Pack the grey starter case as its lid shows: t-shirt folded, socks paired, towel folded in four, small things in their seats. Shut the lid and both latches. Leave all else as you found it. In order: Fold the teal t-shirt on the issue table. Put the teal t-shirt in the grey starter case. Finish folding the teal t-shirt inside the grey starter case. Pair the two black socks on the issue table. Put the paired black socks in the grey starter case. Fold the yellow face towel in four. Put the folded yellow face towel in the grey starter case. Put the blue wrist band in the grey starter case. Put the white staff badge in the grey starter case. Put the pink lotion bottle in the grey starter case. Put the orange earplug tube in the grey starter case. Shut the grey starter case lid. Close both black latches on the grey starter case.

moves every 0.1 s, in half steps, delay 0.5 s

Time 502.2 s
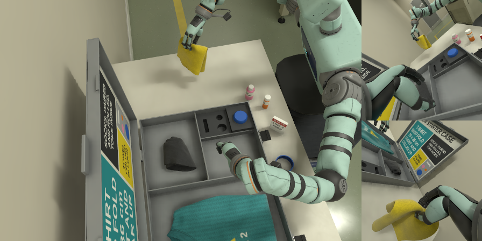C559 R498709454484598485429479433007t510531603i517550604m504551604e545690544 L524712340493599512547514413047t512490604i518431605m503430605e594714318

B497530495
B499514498
hold
hold
R503496500
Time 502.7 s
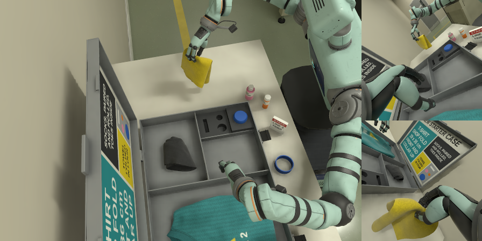C559 R502709440485598486427479434007t510531603i517550604m504551604e551690527 L524712325493599513545515412047t512490604i518431605m503430605e594714300

hold
hold
hold
hold
hold
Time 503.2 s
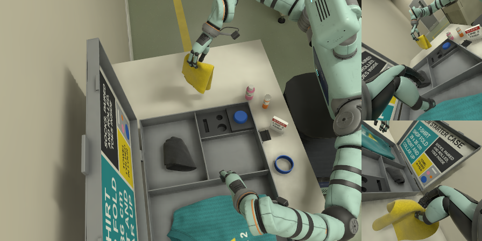C559 R503709433485598486426479436007t510531603i517550604m504551604e554690520 L524712318493599512544514411047t512490604i518431605m503430605e594714292

hold
hold
R503496500
hold
hold
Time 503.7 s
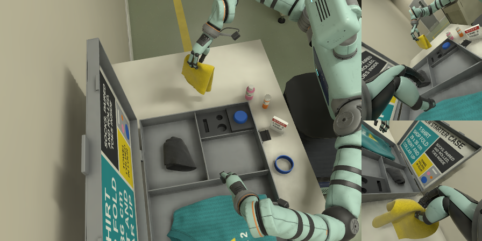C559 R503709431485598486426479435007t510531603i517550604m504551604e553690520 L525712316493599513544514411047t512490604i518431605m503430605e594714292

hold
hold
hold
hold
hold
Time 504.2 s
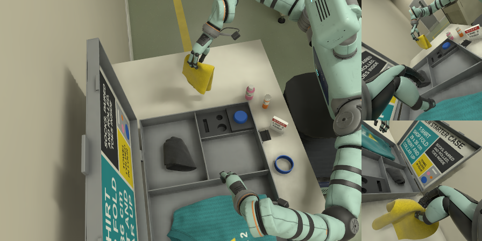C559 R503709431485598486426479435007t510531603i517550604m504551604e553690520 L525712317493599513544514411047t512490604i518431605m503430605e594714292

hold
hold
hold
hold
hold
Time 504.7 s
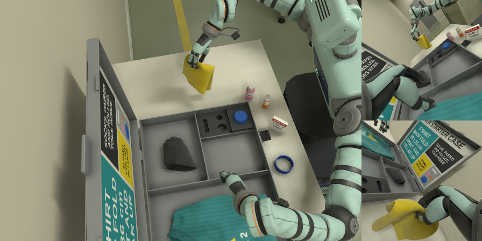C559 R503709431485598486426479435007t510531603i517550604m504551604e553690520 L525712317493599513544514411047t512490604i518431605m503430605e594714292

hold
hold
hold
hold
hold
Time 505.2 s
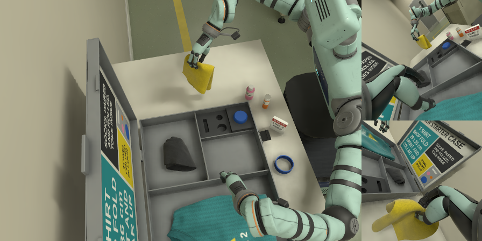C559 R503709431485598486426479435007t510531603i517550604m504551604e553690520 L525712317493599513544514411047t512490604i518431605m503430605e594714292

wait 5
Re495514496
Re491524492
Re489530488
R504492492498504501500e486528485
R504486479498512504500e482514473
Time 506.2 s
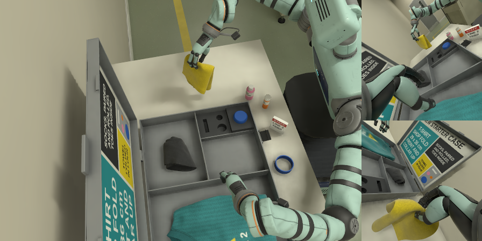C559 R503709431485598486426479435007t510531603i517550604m504551604e553690520 L525712317493599513544514411047t512490604i518431605m503430605e594714292

R504478462495518506500
R506472448494522509500
R510476440496522508500
R513484438498518504500
R513492438498514501500
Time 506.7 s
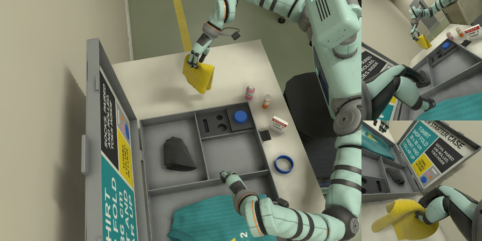C559 R503708431484598486426479436007t510531603i517550604m504551604e551695518 L525712317493599513544514411047t512490604i518431605m503430605e594714292

R514496439498512501500
R516496438498510501500
R517496437498508501500
R518496438498508501500
R518498438500508500500
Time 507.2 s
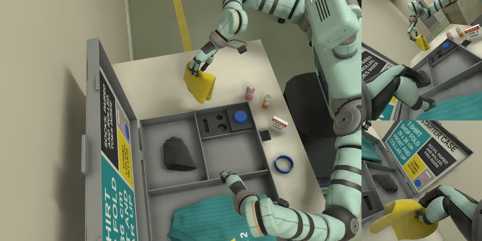C559 R504703416476596487417473452007t509531603i517550604m504551605e546690504 L525712317493599513544514411047t512490604i518431605m503430605e594714292

R517496437500508500500
R517496437498506501500
R517496440498506501500
R516496438498508501500
R516498438497508500500
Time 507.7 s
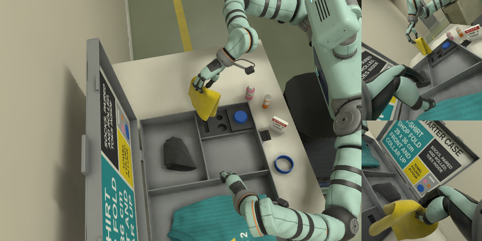C559 R507703400475596488413473459007t508531603i517549604m504552605e543685486 L525712317493599513544514411047t512490604i518431605m503430605e594714292

R514502439496508498500
R511504439493506498500
R511506439493506498500
R512514443492506496500
R511522449490506497500
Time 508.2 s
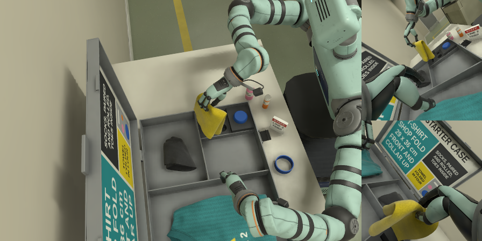C559 R511703380475596490410473467007t508531603i517549604m504552605e545681466 L525712317493599513544514411047t512490604i518431605m503430605e594714292

R507538470e506538465
R506554491497502500500e496544491
R501550502497500500500
R502536503
R504518502
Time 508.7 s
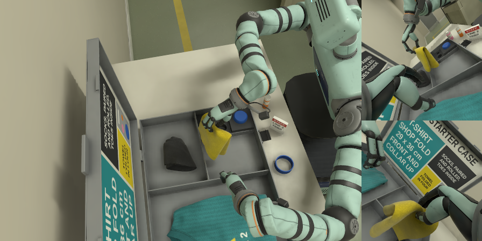C559 R514706362478597488407475474006t508531603i517549604m504552605e550682448 L525712317493599513544514411047t512490604i518431605m503430605e594714292

R504504502
R502498503
hold
hold
hold
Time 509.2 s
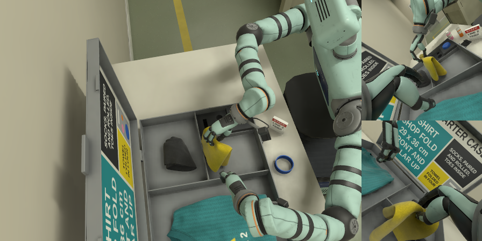C559 R515719358478596485406475476006t508531603i517549604m504552605e550690445 L524712317493599513544514411047t512490604i518431605m503430605e594714293

hold
R502494503
hold
hold
hold
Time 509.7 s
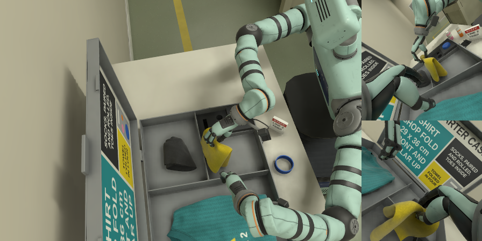C559 R515720358478596485406475476006t508531603i517549604m504552605e550691445 L525712317493599513544514411047t512490604i518431605m503430605e594714292

hold
hold
hold
hold
hold
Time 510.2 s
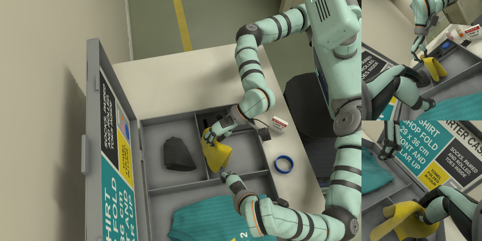C559 R515719358478596485406475476006t508531603i517549604m504552605e550691445 L525712317493599513544514411047t512490604i518431605m503430605e594714292

R505502504500500503500
R509508506498502507500
R515514506496502508500
R519516505498500507500
R522514503498500507500
R524512505498502507500
R525510506499502506500
R525510506
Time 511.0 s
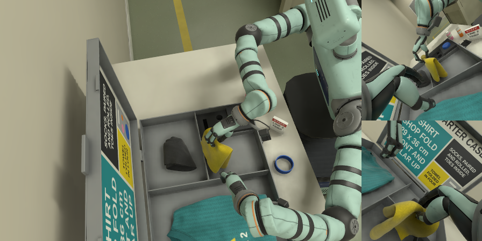C559 R515721358475596484407472477006t508531603i517549604m504552605e549692446 L525712317493599513544514411047t512490604i518431605m503430605e594714292

R525510506500500503500
R523510507
R522512506
R524512505
R524512505
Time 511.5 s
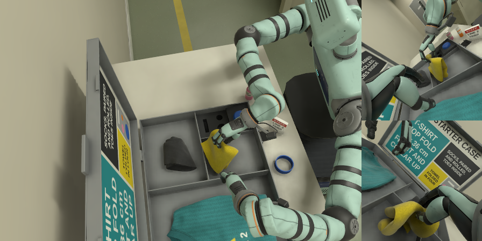C559 R521726359469593483409465478006t508532603i517549604m504552605e549694446 L525712317493599513544514411047t512490604i518431605m503430605e594714292

R522512506
R519510505
R514504505
R507500502
R504498502
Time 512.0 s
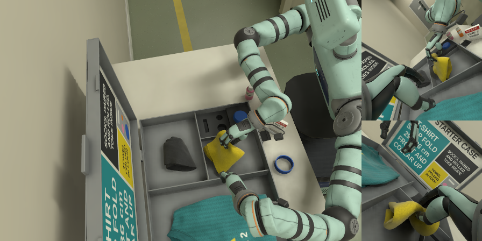C559 R527730360468593483409464478006t508532603i517549604m504552605e548696446 L525712317493599513544514411047t512490604i518431605m503430605e594714293

hold
hold
R504500502
R507506502500502500500e502500496
R511512504499504498500
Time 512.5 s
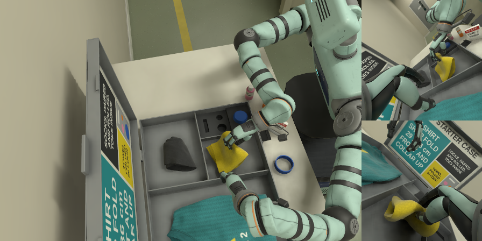C559 R530732360468593483409465478006t508532603i517549604m504552605e548697446 L525712317493599513544514411047t512490604i518431605m503430605e594714293

R514514505499504498500
R512516503502504499500
R510518503
R510518503500502497500
R510518503502500496500
R508518504504500495500
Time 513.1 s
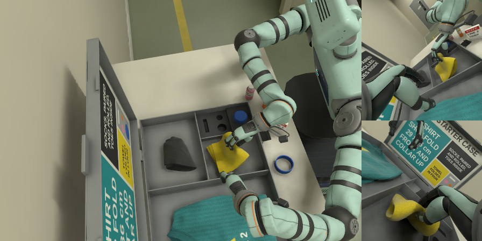C559 R532735360468593483408465480006t508532603i517549604m504552605e549697445 L525712317493599513544514411047t512490604i518431605m503430605e594714292

R507518502505500494500
R507518502507500492500
R507516502507500490500
R504512502506500491500
R504510502504498495500
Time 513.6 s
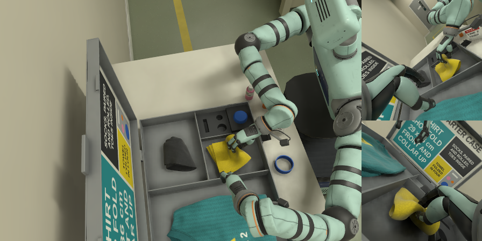C559 R534741361471594485407468480006t508532603i517549604m504552605e549700444 L525712317493599513544514411047t512490604i518431605m503430605e594714292

hold
R501500502
hold
hold
R502498503502500499500
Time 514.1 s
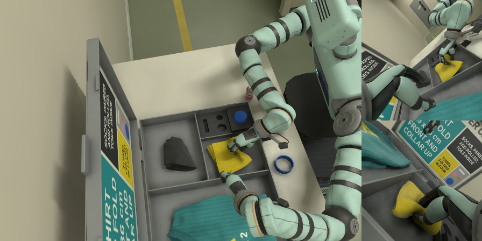C559 R535746361478597491405476479006t508531603i517549604m504552605e550703443 L525712317493599513544514411047t512490604i518431605m503430605e594714292

hold
R501498504503498498500
R501498504503498498500i500491497
R504498505503498498500t506511497i500493498m500495499
R504496505503496498500t505502500i500499500m500499500
R504496505503498498500t505496501i500504501m500501500
R505498504502500499500t505495501i500505501m500502500
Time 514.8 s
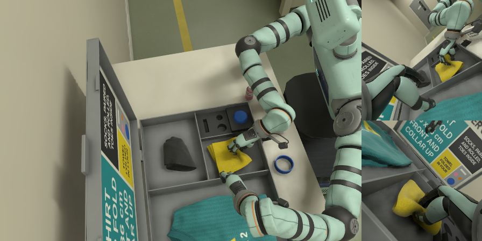C559 R536746361479597492405477478006t508531603i517549604m504552605e550703443 L525712317493599513544514411047t512490604i518431605m503430605e594714293

R505498504t504494500i500506500m500504500
R505496504t503496500
R505496504500500497500t502494500i500506500m500505500
R505496504502500493500t500497500i500506500m500505500
R505496504503500490500t499497500i500507500m500506500
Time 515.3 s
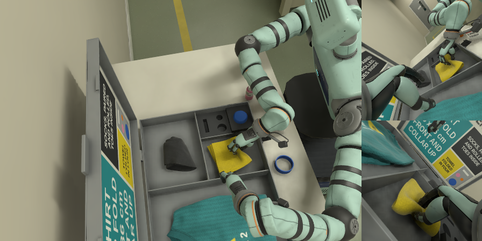C559 R536746362481598494405480474011t509528604i518551605m504552605e550702443 L525712317493599513544514411047t512490604i518431605m503430605e594714292

R507496502502500493500t499498500i499506500m500506501
R505496504501500494500t499497500i499506500m499506501
R505496504501500494500t499497500i500505500m499505501
R505496504501500494500i500501500
Ri501498500m500502500
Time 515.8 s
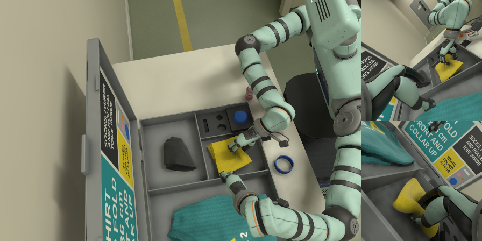C559 R537746362484599495405483474025t514520604i518558605m504558605e550702443 L525712317493599513544514411047t512490604i518431605m503430605e594714292

Rt500499500i500497500m501500500
hold
Rm500499500
Rm500499500
R502494503502498499500t500499500i500500501
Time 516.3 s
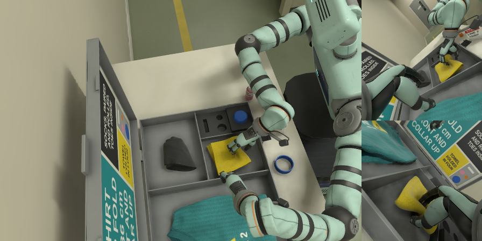C559 R538746362490599497404489474036t513517604i517566605m503566606e550702444 L525712317493599513544514411047t512490604i518431605m503430605e594714292

R502482503500496497500
R500466503500492497500t500496500i500503500m500502500
R501452502502486496500
R504444499502482493500
R512448496502480493500t500495500i500504500m500504500
R517454492502478493500t500497500i500502500m500502500
R522460489502478493500t500494500i500506500m500505500
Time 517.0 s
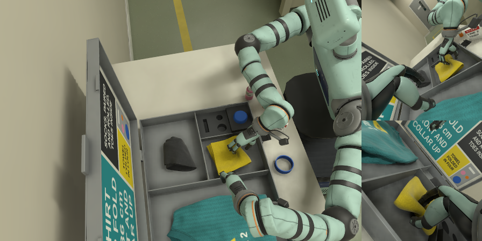C559 R538744362491600497404491472036t512516604i517564606m503565605e549701444 L525712317493599513544514411047t512490604i518431605m503430605e594714292

R526470488502480496500t500498500i500502500m500502500
R524480489500484497500t500495500i500505500m500505500
R518488491500490497500
R510494497
hold
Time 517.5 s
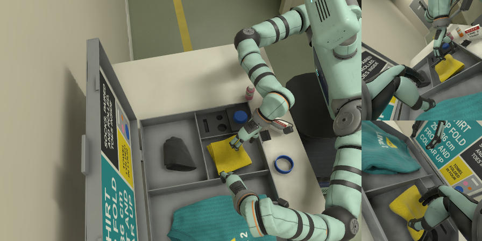C559 R540731361497600498410497456046t512510604i517568605m503569605e549696446 L525712317493599513544514411047t512490604i518431605m503430605e594714292

hold
R508496501500492500500t501498500i500502500m500502500
R517496500500484500500
R526496498498476501500t500496500i500504500m500504500
R534498495500470500500t500498500i500502500m500502500
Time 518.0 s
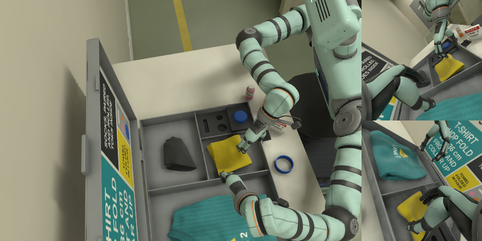C559 R545727358500600500416500445056t512505604i517574605m503574605e550695444 L525712317493599513544514411047t512490604i518431605m503430605e594714292

R538498494500468500500t500495500i500505500m500505500
R538500494500468500500t500497500i500502500m500502500
R538500494500468500500t500495500i500505500m500505500
R540500493500466500500t500498500i500502500m500502500
R540500493499466498500t500497500i500504500m500504500
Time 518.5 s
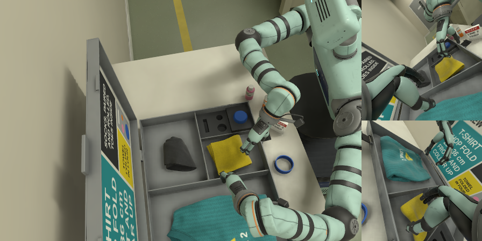C559 R548727357500600499423500436061t513503604i517576605m503576605e549696445 L525712317493599513544514411047t512490604i518431605m503430605e594714292

R541502491499468498500t500497500
R543512490500468500500i500502500m500503500
R543524490500468500500t500498500i500501500m500502500
R544540489500468500500
R543550490500470500500e508538491
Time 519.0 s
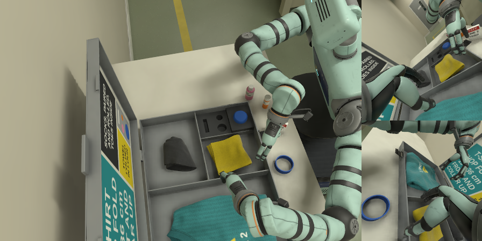C559 R558728355499600500447500415073t513497604i518582605m503582605e549701444 L525712317493599513544514411047t512490604i518431605m503430605e594714292

R536542491499476498500e505518496
R524528495499484498500e503510498
R512512499
hold
R502498503500500500500
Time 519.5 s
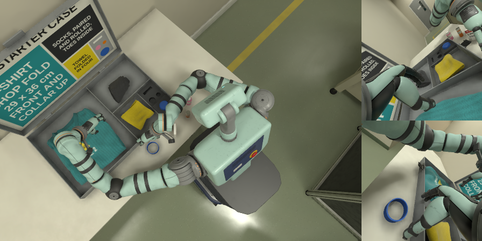C576 R462785297500600500408500461080t512493604i518586605m503585605e523760367 L407763312506599513456514411047t512490604i518431605m503430605e430765242

hold
Rt500501500
R502502498
R502508496t500501500i500499500m500499500e500496500
R504514496t500504501
R504516498t500509502i500496501m500497500
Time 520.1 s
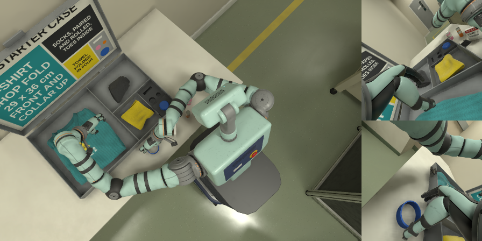C576 R464792292500600500414500449080t512493604i518586605m503586605e522763366 L407763312506599513456514411047t512490604i518431605m503430605e430765242

R504520498500498500500t500502500i500499500m501500500
R502520500t500505501i500497501m500499500
R502514500t500496499i500501499
R504508500t500496499e500496502
R504504500
